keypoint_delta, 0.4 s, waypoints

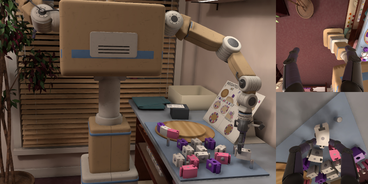R 492 558 1274, 0 100 0, -46 0 -89, 28, tips 0 -22 145, 0 23 146. L -455 101 1562, 0 100 0, 98 0 21, 126, tips 0 75 146, 0 -74 147. Base. Camera 1390, 1 23 97, 100 -4 0

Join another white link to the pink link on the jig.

R467457532493499488505499514t500531484i500454473 L500500500500500501500500501 B500500500
